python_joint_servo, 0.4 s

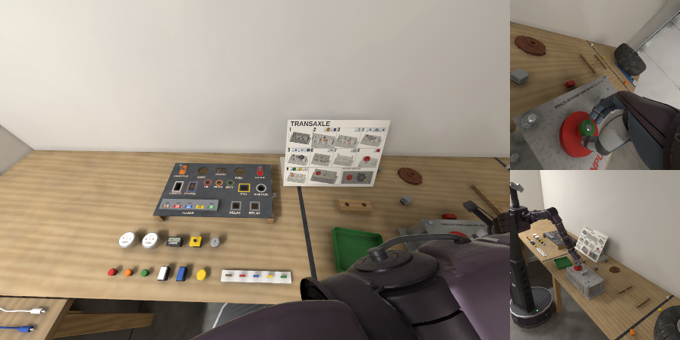R joints 18 114 -101 89 30 -15 148, 56 -691 149, 0 0 -100, -12 -99 0, 29, tips 13 19 104, 20 60 105, 5 60 105, -8 34 55, -18 33 50. Torso joints 801. Base. Head -20 50. Camera 121 -31 668, 60 -22 -77, -34 -94 0
arm.servo_j([0.312, 1.982, -1.763, 1.546, 0.523, -0.265, 2.585])
arm.gripper.move(0.029)
arm.move_thumb(0.013, 0.019, 0.104)
arm.move_index(0.020, 0.060, 0.105)
arm.move_middle(0.005, 0.060, 0.105)
arm.move_ring(-0.008, 0.034, 0.055)
arm.move_little(-0.018, 0.033, 0.050)
torso.move(0.801)
base.move(0.000, 0.000, 0.000)
head.move(-0.349, 0.873)

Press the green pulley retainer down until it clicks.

arm.servo_j([0.320, 1.974, -1.771, 1.538, 0.519, -0.266, 2.587])
arm.gripper.move(0.034)
arm.move_thumb(0.013, 0.017, 0.104)
arm.move_index(0.020, 0.062, 0.105)
arm.move_middle(0.005, 0.062, 0.105)
